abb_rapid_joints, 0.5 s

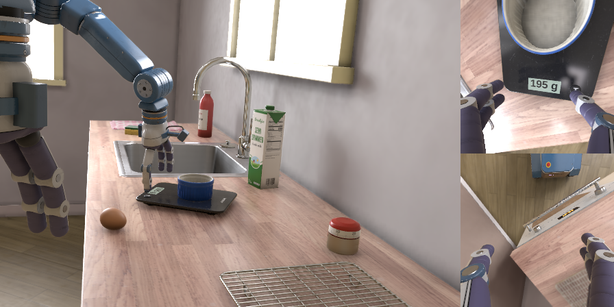R joints 133 0 64 0 -68 -90, 659 -225 205, 0 0 -100, 0 100 0, 126, tips 0 -75 146, 12 74 147, -12 74 147. L joints 144 55 92 -72 -54 101, 488 553 57, 0 21 -98, 0 -98 -21, 100, tips 0 59 146, 12 -58 147, -12 -58 147. Torso joints 788. Camera 907 -514 366, -21 96 -21, 97 23 7
T_ROB_R: MoveAbsJ [132.8,0.0,63.9,0.1,-67.9,-90.1], vmax, fine, tool0;
T_ROB_R: g_MoveTo 126.1;
T_ROB_R: Set_thumb [0.0,-74.9,145.6];
T_ROB_R: Set_index [11.5,73.6,146.7];
T_ROB_R: Set_middle [-11.5,73.6,146.7];
T_ROB_L: MoveAbsJ [144.5,55.3,92.3,-71.6,-53.7,101.5], vmax, fine, tool0;
T_ROB_L: g_MoveTo 99.6;
T_ROB_L: Set_thumb [0.0,58.8,145.8];
T_ROB_L: Set_index [11.5,-57.9,146.9];
T_ROB_L: Set_middle [-11.5,-58.0,146.9];
Set_torso [788.4];

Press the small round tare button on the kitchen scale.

T_ROB_R: MoveAbsJ [132.1,-0.3,62.8,0.2,-68.5,-90.0], vmax, fine, tool0;
T_ROB_L: MoveAbsJ [139.8,53.6,90.6,-69.7,-49.7,101.2], vmax, fine, tool0;
T_ROB_L: g_MoveTo 100.4;
T_ROB_L: Set_thumb [0.0,59.0,145.8];
T_ROB_L: Set_index [11.5,-57.9,146.7];
T_ROB_L: Set_middle [-11.5,-58.0,146.7];
